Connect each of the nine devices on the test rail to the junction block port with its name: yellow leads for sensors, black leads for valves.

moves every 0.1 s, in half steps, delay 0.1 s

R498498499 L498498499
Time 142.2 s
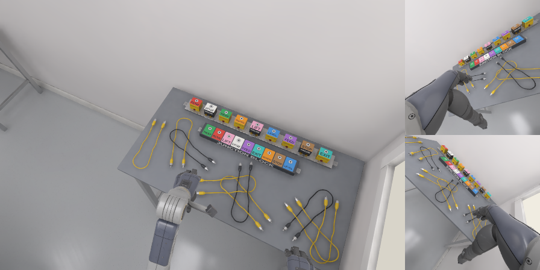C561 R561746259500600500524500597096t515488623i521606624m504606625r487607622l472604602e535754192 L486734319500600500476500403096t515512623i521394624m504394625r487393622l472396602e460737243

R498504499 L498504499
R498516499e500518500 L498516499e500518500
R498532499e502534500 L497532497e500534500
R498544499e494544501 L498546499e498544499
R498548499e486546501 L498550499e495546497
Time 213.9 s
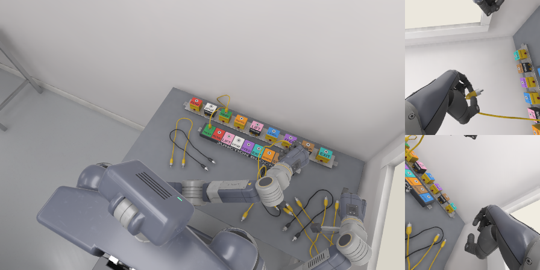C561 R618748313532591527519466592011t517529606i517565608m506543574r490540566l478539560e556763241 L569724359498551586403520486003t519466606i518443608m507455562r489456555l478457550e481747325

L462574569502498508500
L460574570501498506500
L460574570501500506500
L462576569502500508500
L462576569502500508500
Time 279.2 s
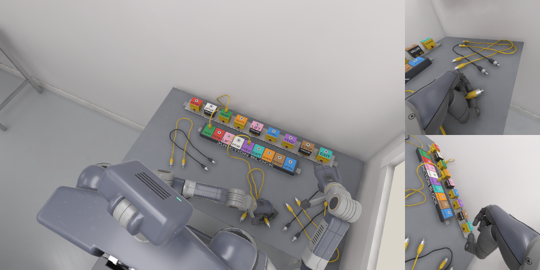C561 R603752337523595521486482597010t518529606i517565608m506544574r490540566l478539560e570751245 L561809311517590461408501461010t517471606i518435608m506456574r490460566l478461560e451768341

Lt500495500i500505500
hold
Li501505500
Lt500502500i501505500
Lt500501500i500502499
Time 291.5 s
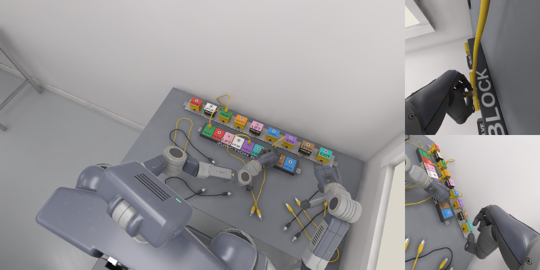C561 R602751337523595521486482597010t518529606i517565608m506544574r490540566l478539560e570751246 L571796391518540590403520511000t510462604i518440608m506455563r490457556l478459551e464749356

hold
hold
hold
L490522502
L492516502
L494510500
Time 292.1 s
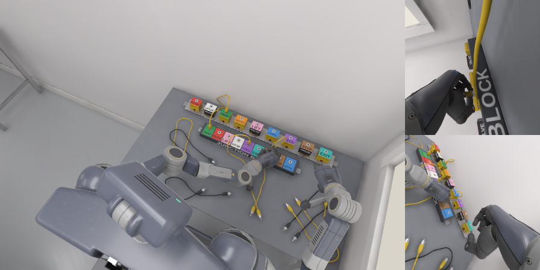C561 R603752337523595521486482597010t518529606i517565608m506544574r490540566l478539560e570751246 L571796391518540590402519511000t511462604i518440608m506455563r490457556l478459551e464749356

L496504499
L496504499
L495504497
hold
hold
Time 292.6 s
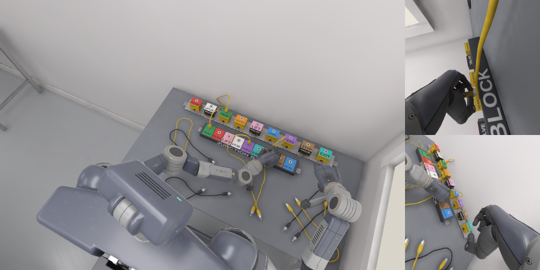C561 R603752337523595521486482597010t518529606i517565608m506544574r490540566l478539560e570751245 L571796391518540590402518511000t512462604i518441608m506455563r490457556l478459551e464749357

L496500499t509480487i506524483
L496496499t508481489i505523485
L496488499t508482489i505522486
L496480499
L498472499t507484491i504519488
L497466497t506482489i504520486
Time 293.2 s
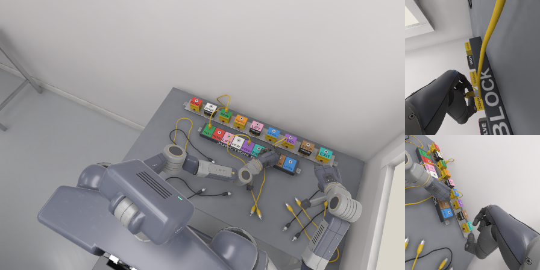C561 R603752337523595521486482597010t518529606i517565608m506544574r490540566l478539560e570751245 L571793391518541590402518511001t514464605i518442609m506455563r490457556l478459551e462748358

L495466497t506484491i504519488m500500499
L498458499t506488494i503515491r500499499l500499499
L498462500t505492497i502511494m500499499e501484514
L498472500
L498484499l501500501
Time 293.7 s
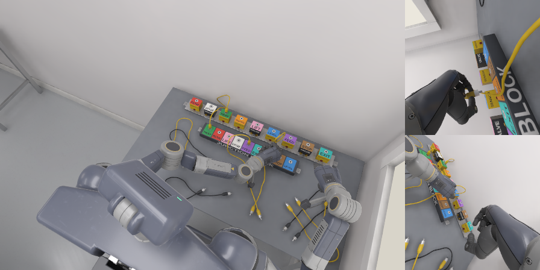C561 R603752337523595521486482597010t518529606i517565608m506544574r490540566l478539560e570751245 L571783391518541590402518511002t515465606i520442609m506454562r490456555l478458550e461745362

L498492499m500500501
hold
hold
hold
L498508499500500502500t502489495r500501501
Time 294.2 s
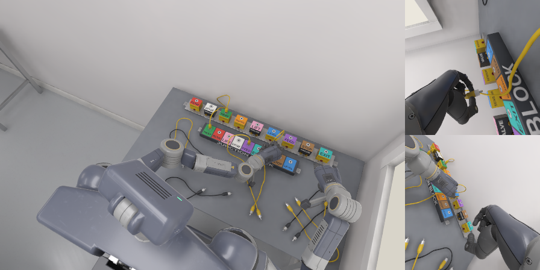C561 R603752337523595521486482597010t518529606i517565608m506544574r490540566l478539560e570751245 L571782391518541590402518511003t516465606i520442609m506454563r490456555l478458551e461745362

L496518499501500506500i501512493
L496534499501500512500t503489495
L498544499501500514500
L497536497500500510500
L494524500
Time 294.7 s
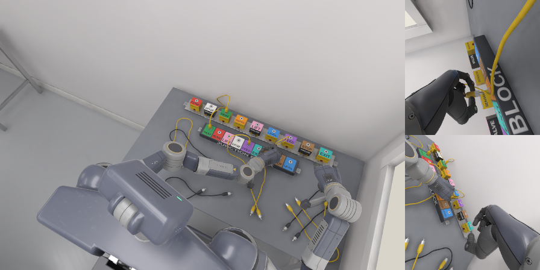C561 R603752337523595521486482597010t518529606i517565608m506544574r490540566l478539560e570751245 L571791390514541590401509511002t514465605i523442609m506454563r490457556l478458551e464746359

L486512503
L479504507500500500500
L472500511
L470496514
L478482510
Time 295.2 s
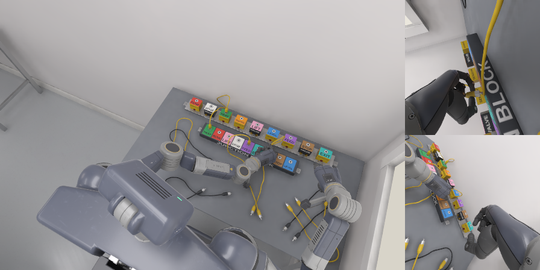C561 R603752337523595521486482597010t518529606i517565608m506544574r490540566l478539560e570751245 L566793393514541590401508511001t514465605i523442609m506454563r490457556l478458551e459748362

L490472502e495488514
L513468495
L530472488
L530480486
L518488491
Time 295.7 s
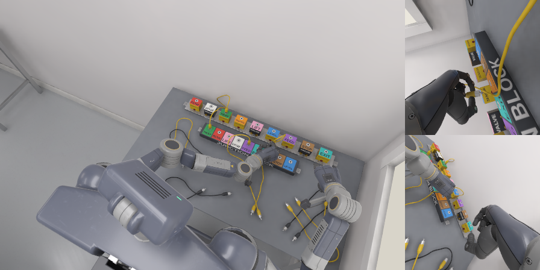C561 R603752337523595521486482597010t518529606i517565608m506544574r490540566l478539560e570751245 L570786392513541590401508511001t514465605i523442609m506454563r490457556l478458551e462744361

L507494496
hold
hold
hold
L498498499
hold
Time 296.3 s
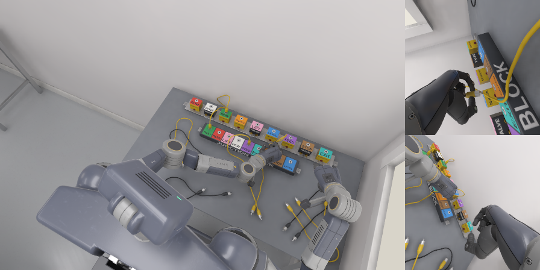C561 R603752337523595521486482597010t518529606i517565608m506544574r490540566l478539560e570751245 L571786391513541590401508511001t514465605i523442609m506454563r490457556l478458551e463744361

hold
L498504500499500496500
L500512502500500490500
L500522502499500486500
L500528500499500486500
L498526500500500492500
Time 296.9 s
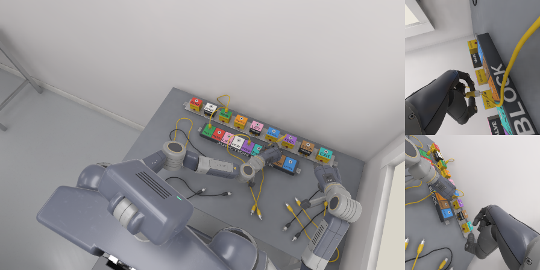C561 R603752337523595521486482597010t518529606i517565608m506544574r490540566l478539560e570751245 L572790392516541590402516511001t514465605i523442609m506454563r490457556l478458551e464747358

L498520499
L498512499
L498508499
L493506498
L491506496t505489495i498512492
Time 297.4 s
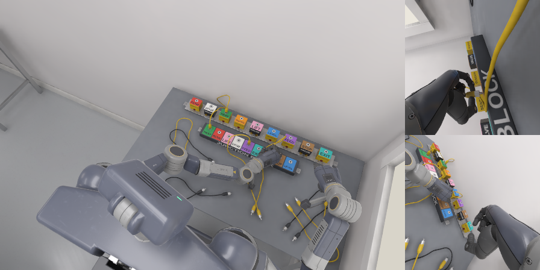C561 R603752337523595521486482597010t518529606i517565608m506544574r490540566l478539560e570751245 L572794392517541590402518511001t514464605i523442609m506454563r490457556l478458551e464748357

Lt505487494i498514491
L493504498500500500500t505485492i497516489
Lt505483491i498518488
Lt506481489i502520486
Lt507479487i504522484
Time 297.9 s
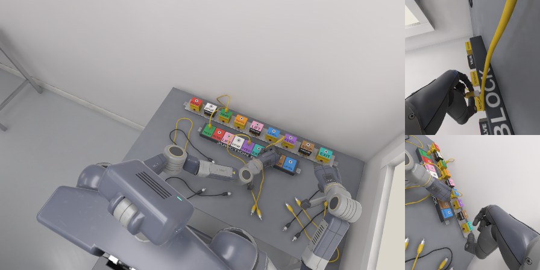C561 R603752337523595521486482597010t518529606i517565608m506544574r490540566l478539560e570751245 L571795391518541590402518511001t513464605i519442609m506454563r490457556l478458551e464748357

Lt506483491i504518488m500500499r499499499
Lt506487494i503514491l500500499
L496502499i503515491
L494508500t506488495i503513492
L491516498t505486493i503516490
L491522498t506483491i504518488l500500501
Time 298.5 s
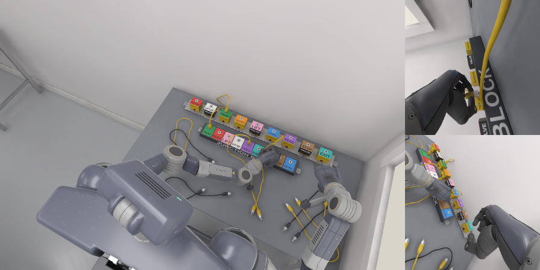C561 R603752337523595521486482597010t518529606i517565608m506544574r490540566l478539560e570751245 L571795391518540590402519511002t513465605i518442609m506454562r490456555l478458550e463749357

L492524500t506481490i504520487m500501501
L490522500t507479488i505522484
L489520499t508478486i505524482
L490520500t509477486i506525481
Lt509477486
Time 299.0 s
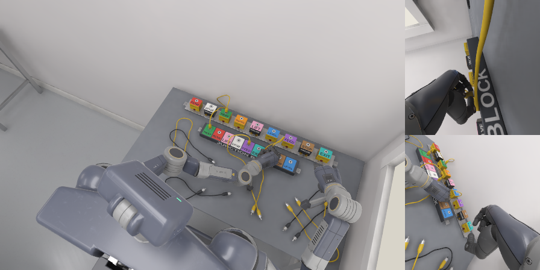C561 R603752337523595521486482597010t518529606i517565608m506544574r490540566l478539560e570751245 L571797391518540590402519511000t512463604i518441609m506455563r489456555l477458551e464749356

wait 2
L492512500
L492504500
L494498500
L494494500
L494494500
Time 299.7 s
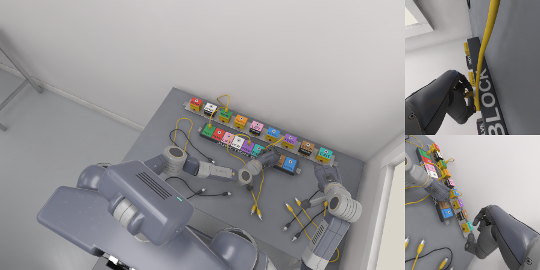C561 R603752337523595521486482597010t518529606i517565608m506544574r490540566l478539560e570751245 L571796391518541589402518511000t513463605i518442609m506455563r489456555l477458551e463749357

L496494499
hold
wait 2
Lt507479487i505523484m500500501r500501501l501501501
Lt505489495i502512492m500501505l500500502
Lt504502500i500499497m500499507r501504506l502503505
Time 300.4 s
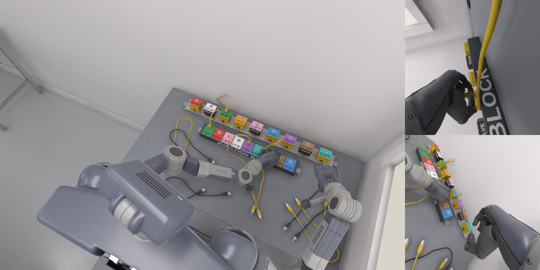C561 R603752337523595521486482597010t518529606i517565608m506544574r490540566l478539560e570751245 L571796391518541590402518511001t514464605i518441609m506456566r490457557l478458552e463749357

Lt504507503i500493499m500501509r500503509l501503506
L496496499t504508503i500493499l501502506
Lt502507501i499495500m500501504r500499504
Lt500502499i499499500r500500502
Lr500500501
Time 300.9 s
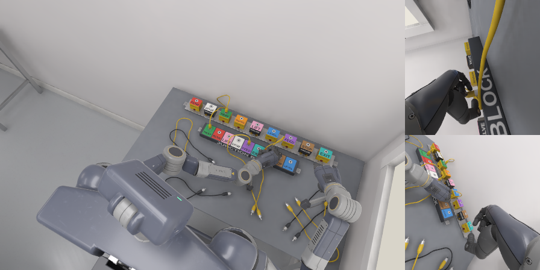C561 R603752337523595521486482597010t518529606i517565608m506544574r490540566l478539560e570751245 L570796391518541590402518511012t518473607i517434607m506457574r490460566l479461559e463749357

L498496499t499498499
L497494497i500501500
L496484493t500499500
L494470483e495492514
L491458473
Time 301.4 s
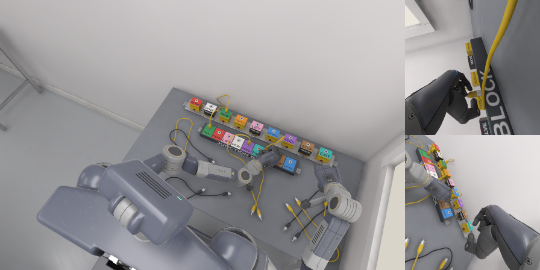C561 R603752337523595521486482597010t518529606i517565608m506544574r490540566l478539560e570751245 L570792389518541590402518511011t517471606i517435608m506457574r490460566l479461559e462748358

L490450459
L487442450
L485432442
L478430446498498500500
L467432457496498501500e492488516
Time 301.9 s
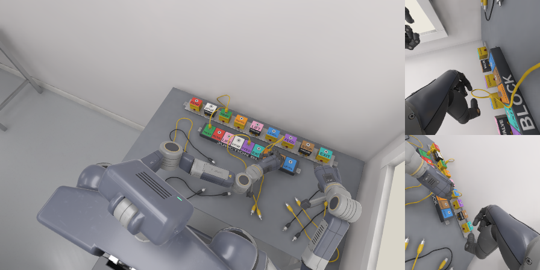C561 R603752337523595521486482597010t518529606i517565608m506544574r490540566l478539560e570751245 L567776375517542589402518511010t517471606i517435608m506457574r490460566l479461559e459747361

L448442482492496502500
L423462515484492502500
L406476536480490503500
L400480544478490503500e419508533
L398482546478490503500e417504529
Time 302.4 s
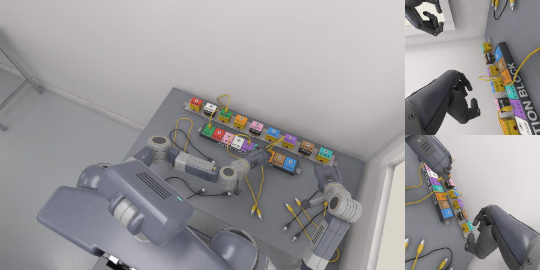C561 R603752337523595521486482597010t518529606i517565608m506544574r490540566l478539560e570751245 L546766379511555583401517502010t517471606i517435608m506457574r490460566l479461559e443749370

L398482546478490503500e415506521
L398482546478488501500e413506514
L398482546478488501500e413504507
L398482546478488501500e414502503
L398482546477490500500e413500497
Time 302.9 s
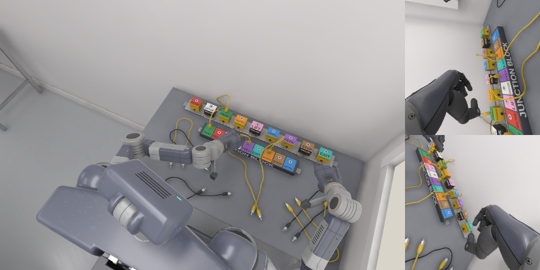C561 R603752337523595521486482597010t518529606i517565608m506544574r490540566l478539560e570751245 L518762391503571571402514489010t517471606i517435608m506457574r490460566l479461559e419750373

L398482546477490500500e414496493
L398482546477488500500e419494487
L400482546477488500500e422492484
L400482546477488498500e425490480
L398482546479488497500
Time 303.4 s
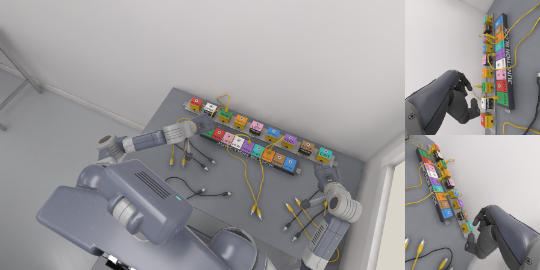C561 R603752337523595521486482597010t518529606i517565608m506544574r490540566l478539560e570751245 L490757404497584553404512477010t517471606i517435608m506457574r490460566l479461559e395749369

L398482544479490497500
L400482544478490495500
L400482544478488495500
L403484543479488497500e456482482
L409484541481490497500e462480487
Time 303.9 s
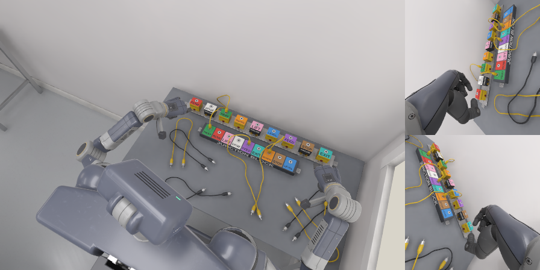C561 R603752337523595521486482597010t518529606i517565608m506544574r490540566l478539560e570751245 L463753416496594535407510464010t517471606i517435608m506457574r490460566l479461559e380746362

L429488530484492496500e475486490
L461492516491496496500
L483496506
L494498501
hold
